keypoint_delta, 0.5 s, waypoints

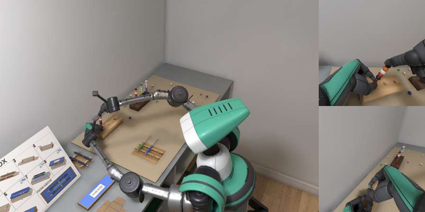R -319 923 1213, -58 81 12, 19 -1 98, 1, tips 15 35 124, 16 56 125, 6 45 63, -10 41 57, -21 41 52. L -331 1016 1204, 44 52 73, 86 0 -52, 0, tips 16 -36 124, 17 -54 125, 7 -45 62, -10 -43 56, -22 -41 51. Base. Camera 1092, 0 58 81, 100 -1 0

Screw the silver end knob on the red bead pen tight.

R495501540520499419494499426t500497500i500503500m500500501r501500500l501499500 L500500500t502489497i502512495m500500500r500501500l500500500 B500500500
